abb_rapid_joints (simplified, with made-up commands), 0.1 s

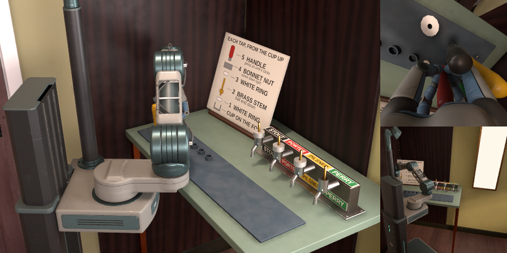R joints -1 -93 45 69 0 67 -10, 188 490 58, 0 0 -100, -24 97 0, 12, tips 0 -13 157, 15 0 157, 0 17 157, -15 0 157. Torso joints 567. Base. Camera 382 -1356 1011, -6 88 -46, 100 6 -2
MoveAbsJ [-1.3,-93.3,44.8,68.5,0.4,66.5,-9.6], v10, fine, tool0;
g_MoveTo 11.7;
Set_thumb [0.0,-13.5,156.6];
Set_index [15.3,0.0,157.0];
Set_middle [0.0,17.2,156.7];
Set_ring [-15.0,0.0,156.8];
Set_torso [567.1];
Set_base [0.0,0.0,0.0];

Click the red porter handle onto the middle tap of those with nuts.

MoveAbsJ [-1.3,-93.3,44.7,68.5,0.4,66.7,-9.6], v10, fine, tool0;
g_MoveTo 0.0;
Set_thumb [0.0,4.4,145.5];
Set_index [-11.6,0.0,138.7];
Set_middle [0.0,-10.8,138.4];
Set_ring [11.8,0.0,138.7];
